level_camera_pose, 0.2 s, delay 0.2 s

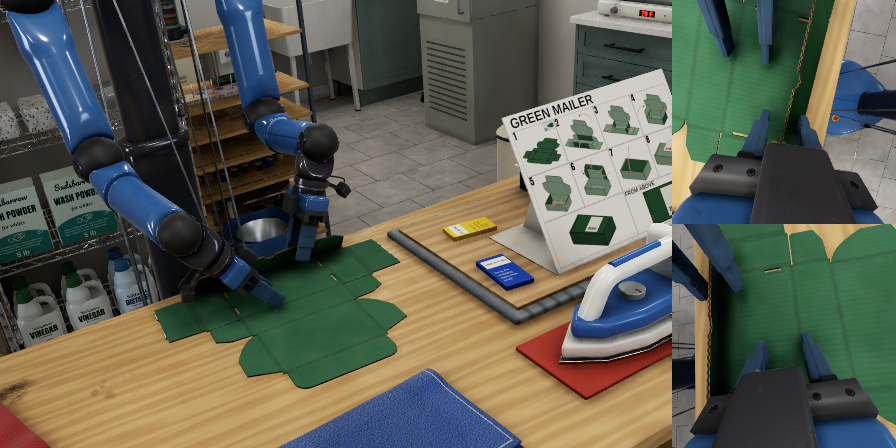R -202 693 1135, 55 78 30, 48 -1 -88, 49. L -151 667 1245, -30 92 -24, -48 7 87, 40. Base. Camera 1624, -5 44 90, 99 11 0
R449673534555578530548499412049 L462667561470592476452507587040 B500500500

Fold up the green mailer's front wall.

R449675534554579530548500412050 L458668570463591480452500588001
